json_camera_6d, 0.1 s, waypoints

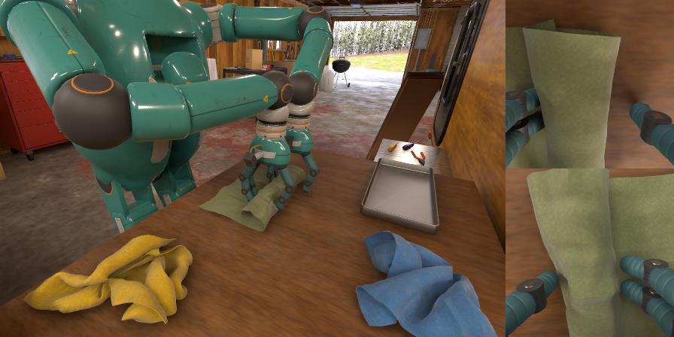R 30 67 607, -4 91 41, -85 -25 46, 52, tips 0 -35 145, 12 34 147, -12 34 147. L 98 35 702, -4 91 41, 85 24 -46, 68, tips 0 43 146, 12 -42 147, -12 -43 147. Base. Camera 1138, 3 -91 -41
{"right": {"position": [0.030, 0.067, 0.607], "rotation": [-0.523, 0.332, -0.785, -0.851, -0.248, 0.462], "gripper": 0.052, "thumb": [0.000, -0.035, 0.145], "index": [0.012, 0.034, 0.147], "middle": [-0.012, 0.034, 0.147]}, "left": {"position": [0.098, 0.035, 0.702], "rotation": [0.520, -0.335, 0.786, 0.854, 0.243, -0.461], "gripper": 0.068, "thumb": [0.000, 0.043, 0.146], "index": [0.012, -0.042, 0.147], "middle": [-0.012, -0.043, 0.147]}, "base": [0.000, 0.000, 0.000]}

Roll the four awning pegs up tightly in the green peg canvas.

{"right": {"position": [0.030, 0.073, 0.609], "rotation": [-0.523, 0.330, -0.786, -0.850, -0.263, 0.455], "gripper": 0.052, "thumb": [0.000, -0.036, 0.145], "index": [0.012, 0.034, 0.147], "middle": [-0.012, 0.035, 0.147]}, "left": {"position": [0.098, 0.036, 0.702], "rotation": [0.520, -0.335, 0.786, 0.854, 0.235, -0.464], "gripper": 0.069, "thumb": [0.000, 0.044, 0.145], "index": [0.012, -0.042, 0.147], "middle": [-0.012, -0.042, 0.147]}, "base": [0.000, 0.000, 0.000]}
